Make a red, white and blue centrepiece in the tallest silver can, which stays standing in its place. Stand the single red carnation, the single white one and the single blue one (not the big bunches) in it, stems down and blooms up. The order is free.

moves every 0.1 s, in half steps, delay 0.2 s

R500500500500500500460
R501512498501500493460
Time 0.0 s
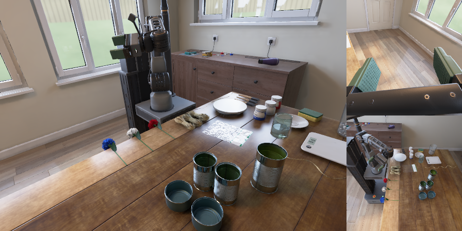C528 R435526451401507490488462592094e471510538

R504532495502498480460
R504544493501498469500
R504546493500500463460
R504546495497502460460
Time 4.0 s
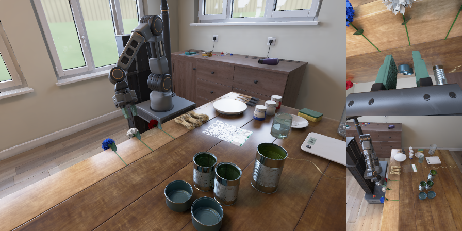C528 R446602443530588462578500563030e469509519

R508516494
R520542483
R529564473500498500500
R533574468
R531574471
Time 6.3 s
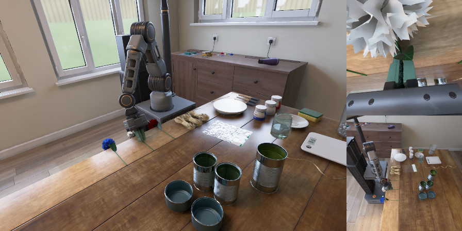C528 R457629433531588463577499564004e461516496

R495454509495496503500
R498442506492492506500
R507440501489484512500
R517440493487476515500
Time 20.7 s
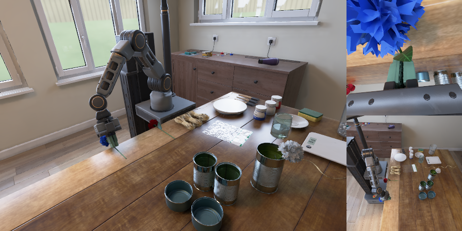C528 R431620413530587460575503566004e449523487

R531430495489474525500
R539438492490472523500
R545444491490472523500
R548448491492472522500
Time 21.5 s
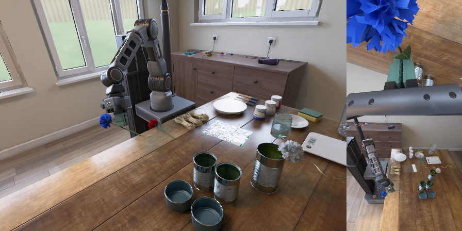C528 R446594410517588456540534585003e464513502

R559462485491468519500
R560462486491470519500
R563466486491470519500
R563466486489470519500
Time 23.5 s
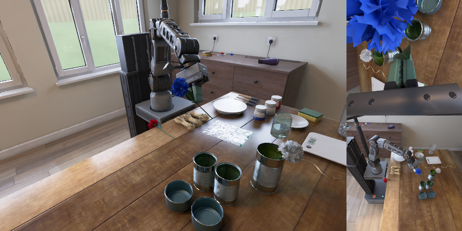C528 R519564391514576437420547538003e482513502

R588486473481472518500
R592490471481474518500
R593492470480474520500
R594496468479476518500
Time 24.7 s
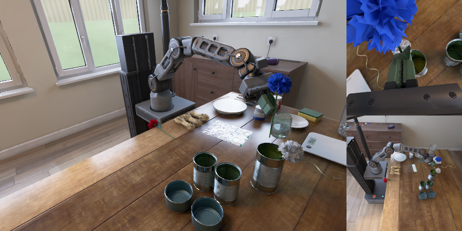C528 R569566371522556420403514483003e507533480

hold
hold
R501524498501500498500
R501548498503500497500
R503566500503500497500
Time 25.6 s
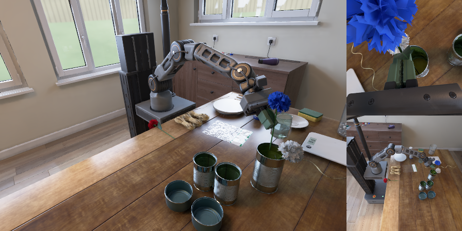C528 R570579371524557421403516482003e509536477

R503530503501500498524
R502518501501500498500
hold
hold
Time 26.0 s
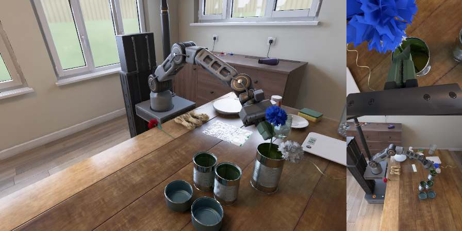C528 R570588371524558422403518483003e510538476

hold
hold
hold
hold
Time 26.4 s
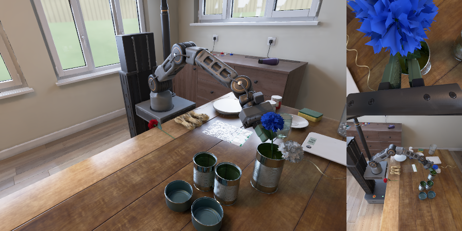C528 R571589371525558422403518483020e510539476

hold
hold
hold
hold
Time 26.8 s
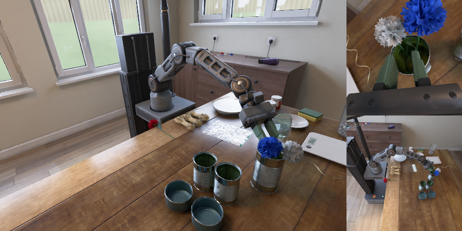C528 R571589371525558422403518483027e510539476

R495486514
R489470530501502498500
R476460548505506494500
R464464559512510489503
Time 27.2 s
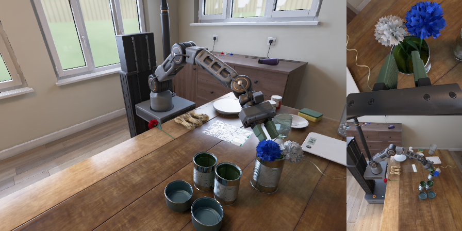C528 R570588372525558422403518483027e509537477

R454474561516516485500
R450484560520522480500
R448494556521526479500
R445498553521526482500
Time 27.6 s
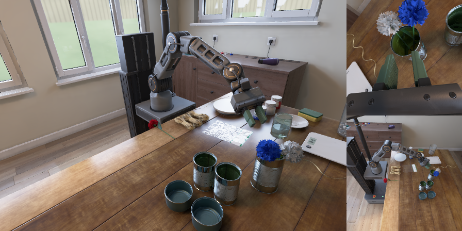C528 R564581384524561425404526491030e503526486

R444504552521526482500
R444506552520526480500
R445508550520528480500
R444510549520530483500
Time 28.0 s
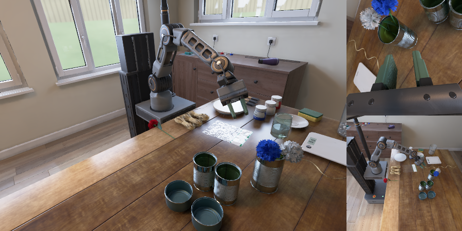C528 R552580395520569430409540513030e495518495

R444512546520530483500
R446512546519528482500
R448514545517530483500
R448514545517530483500
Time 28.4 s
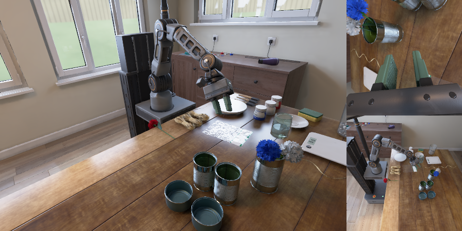C528 R541582406516575436421548537030e489514503

R446514543516530485500
R447516542516530485500
R449518540518532486500
R450516542518532486500
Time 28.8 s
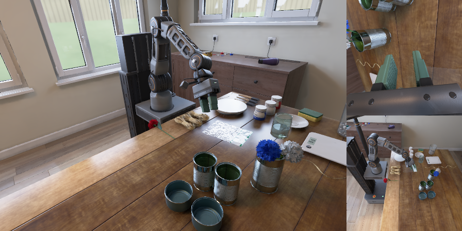C528 R530584416512581442438552559030e483511511

R452516540515532486500
R450518539515532486500
R451520537515532486500
R451520537513532488500
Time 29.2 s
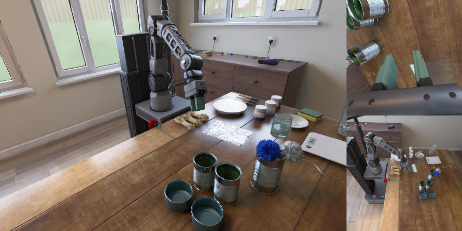C528 R519588425509586449459549577030e478510517

R454520537513532488500
R456520536513532488500
R456520536513534488500
R457520534513534488500
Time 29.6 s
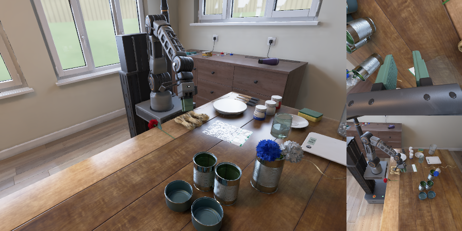C528 R509592433506590456484544588030e474509523

R457522534512534489500
R457522531512534489500
R460522531514534491500
R461522529514534491500
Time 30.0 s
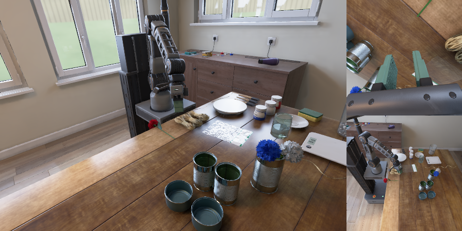C528 R500597440505593463510536593030e472509528

R461524529514534491500
R462524528512534492500
R463524526512534492500
R465526528515534492500
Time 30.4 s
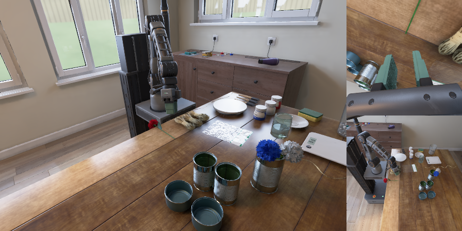C528 R491601447504596471536526590030e472509531

R468528525515534492500
R472530523514532493500
R474530520515530495500
R477530517517526496500
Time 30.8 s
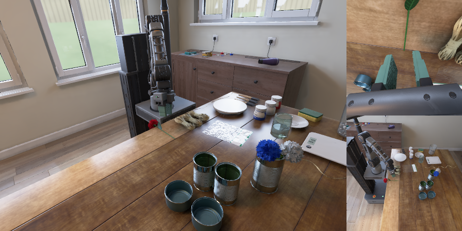C528 R484607453503598480559514580030e473509531

R484534512517522496500
R489532509515516498500
R496520505510508498500
R499506502
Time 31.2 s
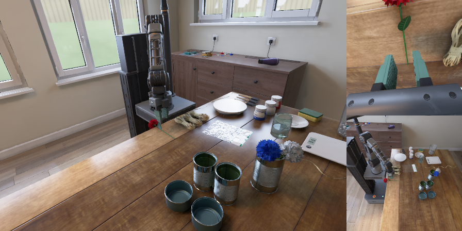C528 R480614456504599491574503568030e473509525

hold
hold
R501524496499500502490
R502546494
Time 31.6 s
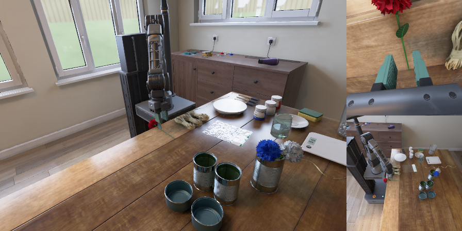C528 R479616457505600495576499565030e474509522

R504554493
R505546494
R505538494
R504530495500502500500
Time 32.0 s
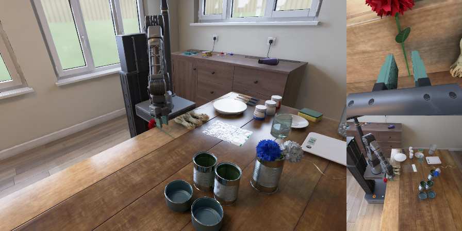C528 R479624456504600495576500565022e474510514

R504520495
R503512497
R501506498
hold
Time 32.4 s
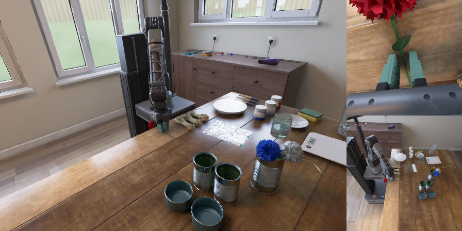C528 R480630455504600495577500564020e475511506

R500502500
hold
hold
hold
R500500500500500500486
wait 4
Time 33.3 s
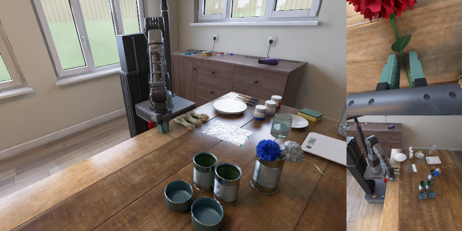C528 R480631455504600495577500564018e475512506

hold
R500498500
R496488505
R493474508
R493458508496496502500
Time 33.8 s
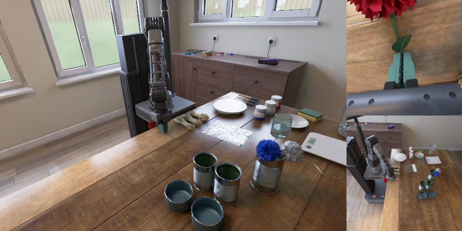C528 R480631455504600495577500564003e475511506

R496448505490490502500
R503444497486482504500
R511444491485476508500
R517450483485470511500
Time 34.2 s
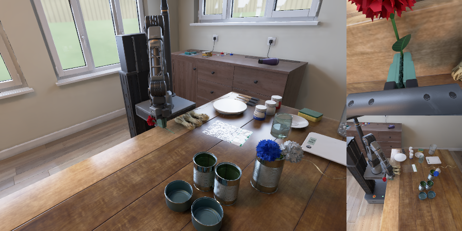C528 R479623456504600492575503567003e474510516

R521456482485466511500
R524460479487466512500
R528460477488466514500
R531462477489466512500
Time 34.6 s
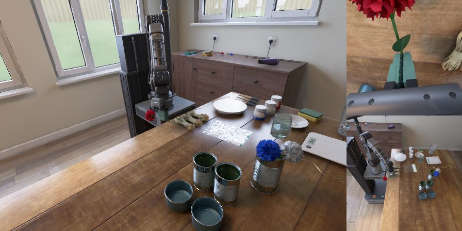C528 R482612453500598481558515580003e473509527

R532464475489466512500
R534466474490466515500
R536468471491466516500
R538470469491468516500
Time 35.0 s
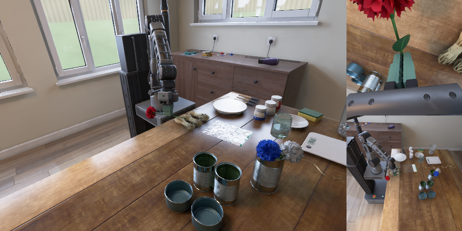C528 R488604448497596472535527590003e472509530

R538470469491468516500
R539468468490468518500
R540468466490468518500
R543470466489468519500
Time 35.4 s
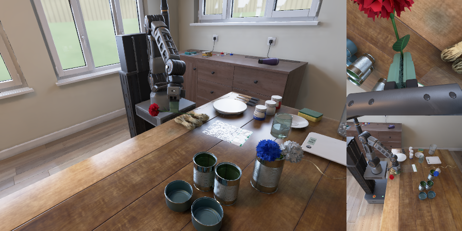C528 R496597442493593465508536593003e473509528

R544472464490468520500
R546472463490470520500
R546470460490470520500
R547470461489472522500
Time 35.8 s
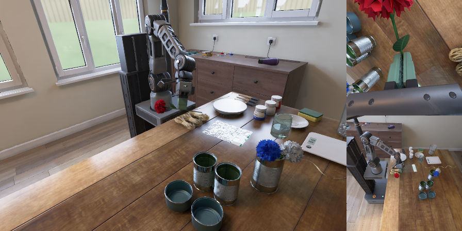C528 R505591434489589456481542589003e475509523

R548472460487472524500
R550474458487472524500
R551472457486472522500
R552472455485474524500
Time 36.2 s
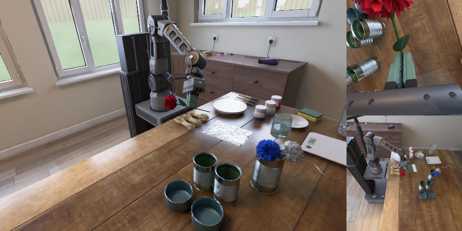C528 R515585426485583447456543579003e479510517

R554472454486476525500
R556474454485476527500
R556474454483478525500
R558474452482478527500
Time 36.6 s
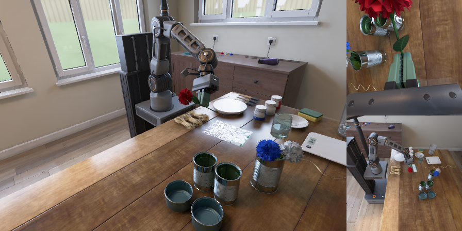C528 R526579416482575436434540564003e486511510

R559474448482480527500
R559476448479482527500
R560476446479482527500
R562476445479482527500
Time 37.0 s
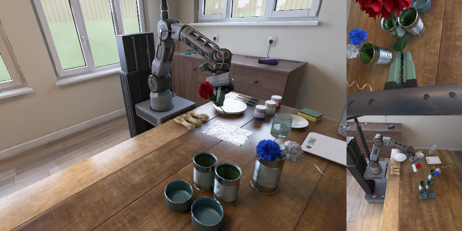C528 R538573406480562424418532548003e494515503

R562478445476484527500
R563480443475488526500
R564482442475488526500
R563484441473490527500
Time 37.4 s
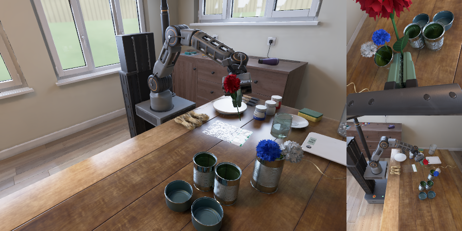C528 R551568394479545414408520533003e504522495

R558486439472492526500
R554494441473496522500
R545502446476498516500
R532512454481500513500
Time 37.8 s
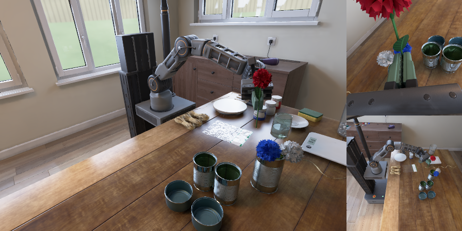C528 R564565381478525406403507524003e515534486

R519518461485500508500
R508514475490500505500
hold
R500498500
